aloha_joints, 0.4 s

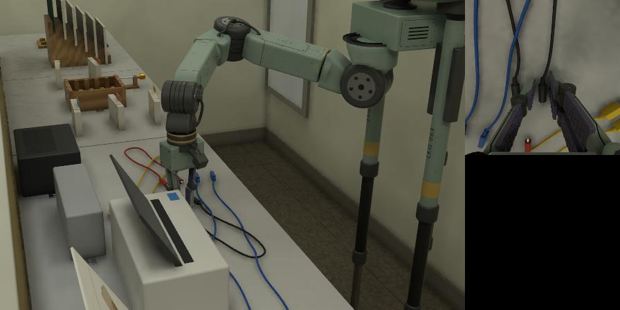R joints 46 102 -95 106 -79 82 -47, 712 61 18, 0 0 -100, 96 28 0, 21. Torso joints 568. Base. Camera 1047 1262 666, -32 -86 -39, -94 35 1
[0.795, 1.788, -1.665, 1.845, -1.385, 1.423, -0.825, 0.17, 0.568, 0.000, 0.000, 0.000]

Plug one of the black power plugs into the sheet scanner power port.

[0.795, 1.787, -1.667, 1.845, -1.385, 1.423, -0.825, 0.00, 0.567, 0.000, 0.000, 0.000]
